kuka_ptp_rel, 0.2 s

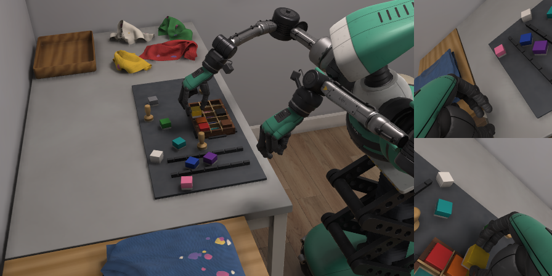R joints 147 69 -116 111 80 -65 43, 598 -281 889, 2 0 -100, 100 2 2, 27, tips 15 26 124, 23 69 125, 6 68 125, -10 42 56, -22 42 51. L joints 152 50 -100 130 89 -83 80, 463 94 943, -2 0 -100, -100 1 2, 15, tips 15 -32 125, 24 -62 126, 6 -62 125, -10 -40 66, -21 -39 59. Torso joints 92. Base. Camera 860 1093 1721, -17 -81 -56, -97 24 -4

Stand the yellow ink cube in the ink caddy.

R: PTP_REL {A1 -0.77, A2 4.05, A3 1.11, A4 2.22, A5 -2.00, A6 -1.50, A7 -0.19}
R: GRIP(12.4)
L: PTP_REL {A1 -0.03, A2 0.06, A3 -0.03, A4 -0.04, A5 -0.03, A6 0.04, A7 -0.09}
L: GRIP(15.5)
